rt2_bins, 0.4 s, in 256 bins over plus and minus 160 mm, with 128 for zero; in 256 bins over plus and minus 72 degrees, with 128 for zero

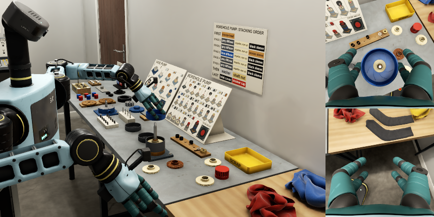R 477 -329 240, 60 22 -77, 34 -94 0, 56, tips 19 -36 131, 19 36 131, -19 36 131, -19 -36 131. L 426 486 210, 63 11 -77, 17 -99 0, 100, tips 19 58 131, 19 -58 132, -19 -50 132, -19 49 133. Base. Camera 549 -1050 708, -6 95 -30, 100 7 0

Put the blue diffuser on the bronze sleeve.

0 128 128 128 128 128 128 125 128 128 128 128 128 128 128 128 128 128 128 128 127 125 122 128 127 110 27 128 128 128 128 128 128 128 128 128 128 128 128 128 128 128
